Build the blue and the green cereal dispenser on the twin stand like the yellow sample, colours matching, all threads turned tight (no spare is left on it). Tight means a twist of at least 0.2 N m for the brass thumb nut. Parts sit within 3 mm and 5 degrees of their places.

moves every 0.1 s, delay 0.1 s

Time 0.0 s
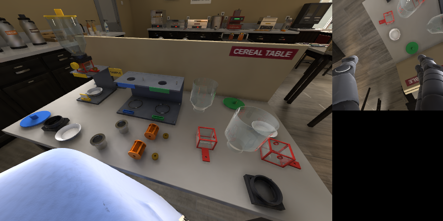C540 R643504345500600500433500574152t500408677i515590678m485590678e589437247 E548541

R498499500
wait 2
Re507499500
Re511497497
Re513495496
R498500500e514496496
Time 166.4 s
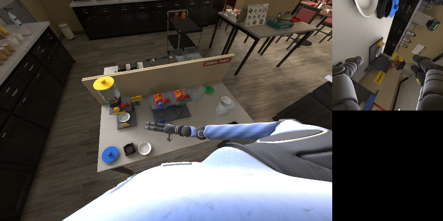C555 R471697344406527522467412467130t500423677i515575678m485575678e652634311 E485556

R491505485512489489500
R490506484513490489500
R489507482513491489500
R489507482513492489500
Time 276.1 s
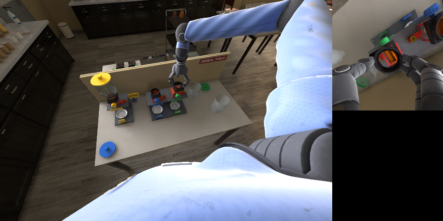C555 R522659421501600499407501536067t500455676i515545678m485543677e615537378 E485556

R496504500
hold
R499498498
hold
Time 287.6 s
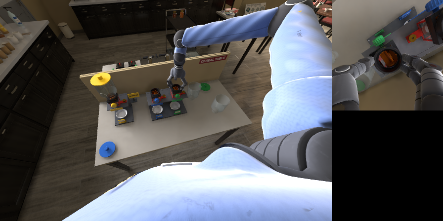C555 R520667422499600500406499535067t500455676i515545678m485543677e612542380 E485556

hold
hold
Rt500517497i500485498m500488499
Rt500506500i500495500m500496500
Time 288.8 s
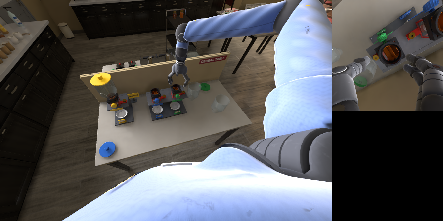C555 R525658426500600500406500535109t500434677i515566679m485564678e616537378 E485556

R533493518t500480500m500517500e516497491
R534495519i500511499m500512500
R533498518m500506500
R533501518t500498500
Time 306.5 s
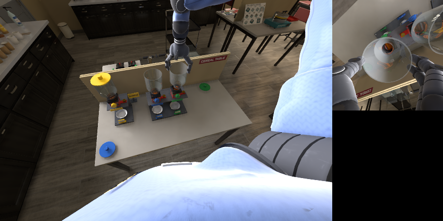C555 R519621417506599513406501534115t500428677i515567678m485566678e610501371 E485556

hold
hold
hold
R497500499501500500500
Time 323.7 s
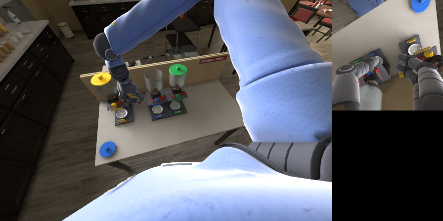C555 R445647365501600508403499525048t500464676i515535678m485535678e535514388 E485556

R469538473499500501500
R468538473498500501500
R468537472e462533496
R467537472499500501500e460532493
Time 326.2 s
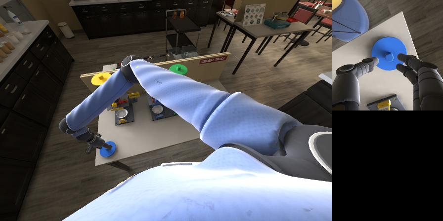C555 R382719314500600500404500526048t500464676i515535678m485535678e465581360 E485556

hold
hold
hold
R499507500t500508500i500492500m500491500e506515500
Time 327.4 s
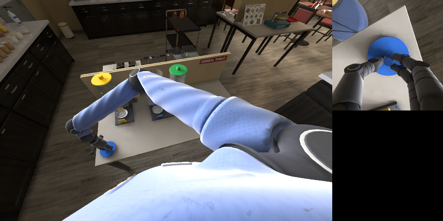C555 R382727315500600500403500525018t500478677i515520679m485518678e469596359 E485556

Rt500521491i500483494m500485494
Rt500518493i500485495m500487495
Rt500514495i500489497m500491497
hold
Ri500488496
R501497500
R502489501
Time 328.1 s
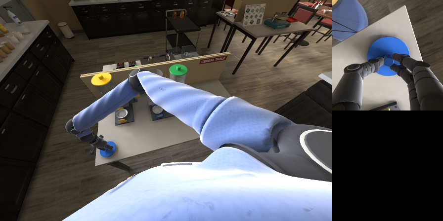C555 R382727315500600500403500525016t500480676i515520678m485517678e469596359 E485556

R506479504
R514469510
R522462517t500515494m500489496
R527457521500500499500t500517493i500486495m500488495e526471527
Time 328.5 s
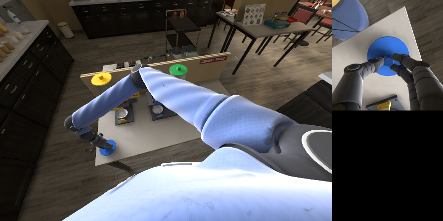C555 R385720317499600500403499525016t500480676i515520678m485517678e473591363 E485556

R528456523t500519492i500484494m500486494e526468526
R527456523501500499500t500520492i500483494m500485494e527468524
R528456523e529469523
R527455522e529469521
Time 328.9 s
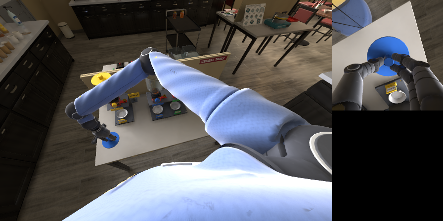C555 R396702326499600501403499525016t500480676i515520678m485517678e484578374 E485556

R526455522500500499500e528467519
R526454522e528467517
R525454521501499499500
R525453522
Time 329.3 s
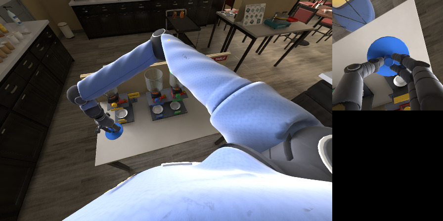C555 R407683336499600502403499525016t500480676i515520678m485517678e497564383 E485556

R524454521
R525454522501500498500
R524455522e530466509
R524454523e533466508
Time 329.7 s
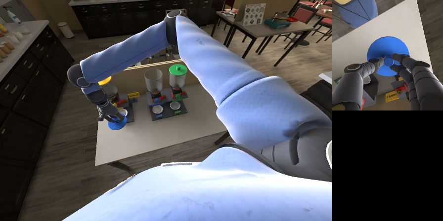C555 R418663345500600503403499524016t500480676i515520678m485517678e510550388 E485556

R524455523e533468506
R524458524501500499500
R523460523e532465502
R524462524e532454498
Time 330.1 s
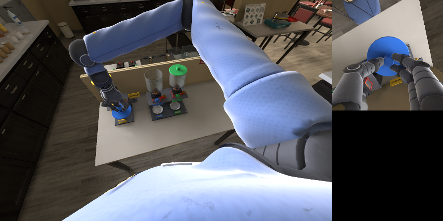C555 R428645356500600504403499524016t500480676i515520678m485517678e525536391 E485556

R524463525501499499500e531452495
R525465527e532447491
R526466529e532441486
R527467531501500499500e531441483
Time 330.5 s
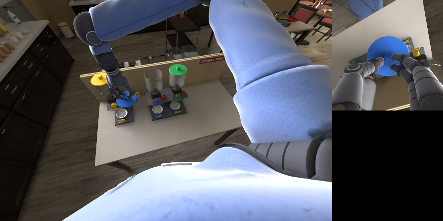C555 R440628369500600506403499523016t500480676i515520678m485517678e542508387 E485556

R528471531e531453484
R526476529e532473490
R521482524e526489495
R518487521e521495497
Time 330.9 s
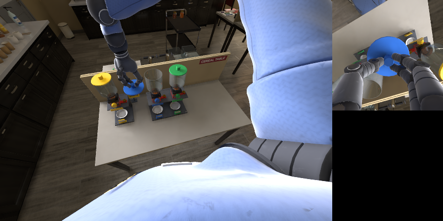C555 R451618381501600506403499523016t500480676i515520678m485517678e551495383 E485556

R516489519e518497498
R516490519e518498499
R517490520e518494496
R521490524501500499500e517483490
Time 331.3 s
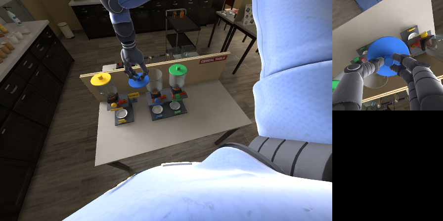C555 R458613390501600506403500523016t500480676i515520678m485517678e560493381 E485556

R528489532e521483489
R531491537501500500500e526493494
R532497538e526503499
R526503533e519507501
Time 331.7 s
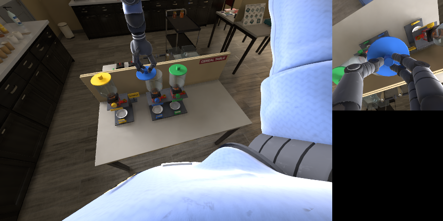C555 R471610405501600507403500523015t500480676i515520678m485517678e572487377 E485556

R516508521
R507508510
hold
R499499498
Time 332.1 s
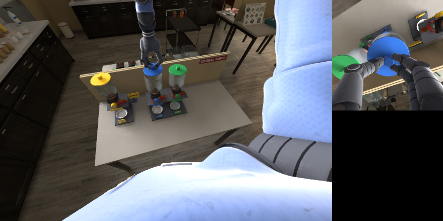C555 R478613413501600507403500523015t500480676i515520678m485517678e574490377 E485556

hold
hold
hold
hold
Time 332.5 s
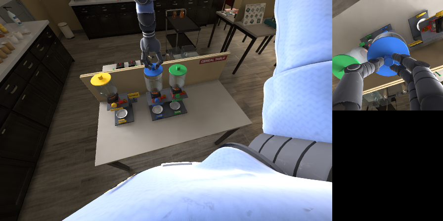C555 R478613414501600507403500523015t500480676i515520678m485517678e575490378 E485556

hold
hold
R497498497
hold
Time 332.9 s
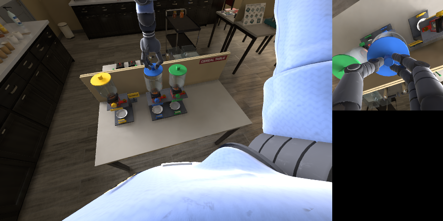C555 R478613413501600507403500523015t500480676i515520678m485517678e575490377 E485556

hold
R499498498
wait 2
R498502495499500501500
R498506492499500502500
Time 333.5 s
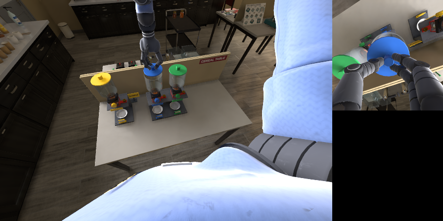C555 R477613413501600507403500523015t500480676i515520678m485517678e574490377 E485556

R499507493499500502500
R499504496
R499503498
R499502498
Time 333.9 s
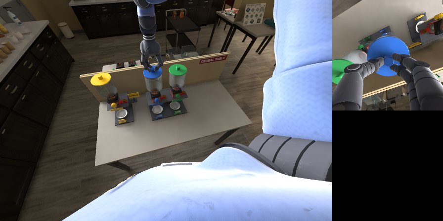C555 R477616411499600506403498523015t500480676i515520678m485517678e576492378 E485556

R499502497
hold
R499500496
R498500495
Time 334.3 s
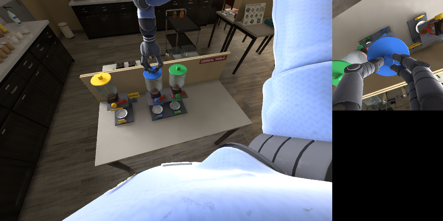C555 R477617411499600505403498523015t500480676i515520678m485517678e576493379 E485556

R498500496499500500500
R499499498498500500500
R500500500497500501500
R500500501496500501500
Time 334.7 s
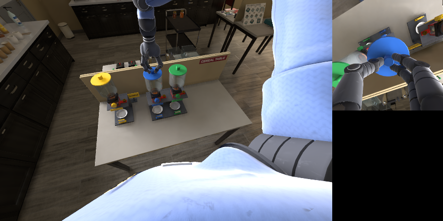C555 R477618410499600504403498523015t500480676i515520678m485517678e576494379 E485556

R500501501496500501500
R499502500
R499502499499500500500
R499501499
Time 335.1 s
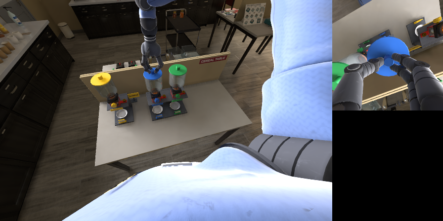C555 R477619411498600499403498523015t500480676i515520678m485517678e577496380 E485556

hold
hold
hold
R499499498
hold
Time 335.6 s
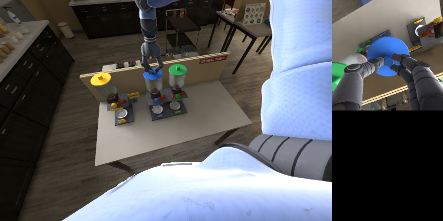C555 R477619411498600499403498523015t500480676i515520678m485517678e577496380 E485556

R500499498
Re499500500
hold
hold
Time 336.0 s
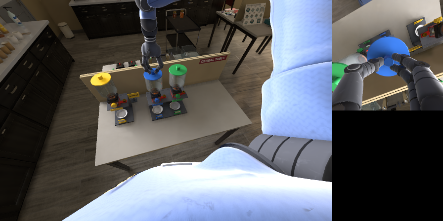C555 R477620411498600499403498523015t500480676i515520678m485517678e577496380 E485556

Rt500513495i500489496m500491497
Rt500503499i500497499m500498499
R499498499t500499500i500501500m500501500
R499497499t500498500i500502500m500502500
R499489498t500497500i500503500m500503500
R499477498t500495500i500505500m500507500
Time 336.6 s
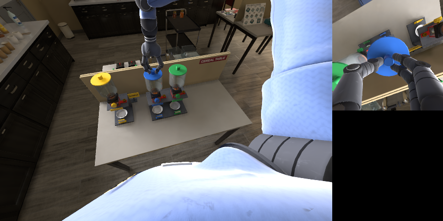C555 R477619411498600499403498523020t500478676i515522678m485519678e577495380 E485556

R499463498t500485500i500513500m500516500e502482491
R499454498t500487500e502477488
R499449498e501476487
R499451498e501478487
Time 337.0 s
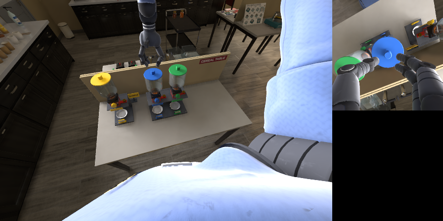C555 R477603411497600499403498523046t500465677i515533679m485533678e578488376 E485556

R499461499e499483490
R499474499e498489494
R499487499
hold
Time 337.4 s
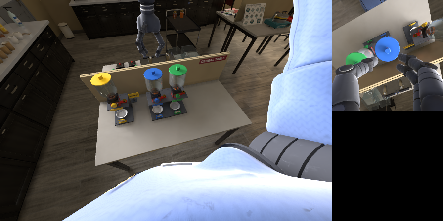C555 R477589411497600499403498523050t500463676i515535679m485535678e579480371 E485556

hold
hold
hold
hold
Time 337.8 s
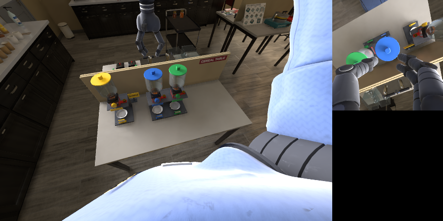C555 R477589411498600499403498523050t500463676i515535679m485535678e578479371 E485556

hold
hold
hold
hold
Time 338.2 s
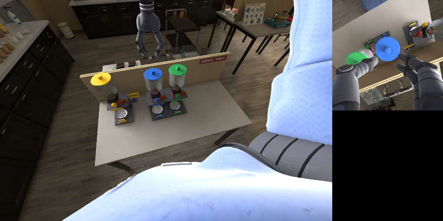C555 R477589411498600499403498523050t500463676i515535679m485535678e578479371 E485556

hold
hold
hold
hold
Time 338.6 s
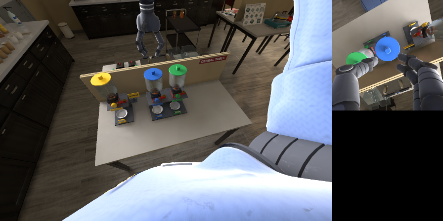C555 R477589411498600499403498523050t500463676i515535679m485535678e578479371 E485556

done
